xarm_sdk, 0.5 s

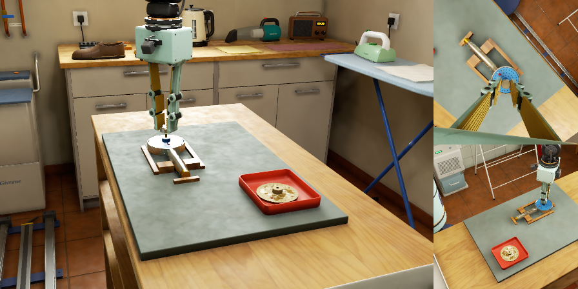R 620 -493 99, 0 0 -100, 79 61 0, 28. Camera -480 -229 483, 87 -32 -37, -34 -94 2
arm.set_servo_cartesian([619.6, -492.6, 99.0, 180.0, 0.0, 127.7])
arm.set_gripper_position(135)

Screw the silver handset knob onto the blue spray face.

arm.set_servo_cartesian([619.5, -492.6, 85.4, 180.0, 0.0, 126.2])
arm.set_gripper_position(86)
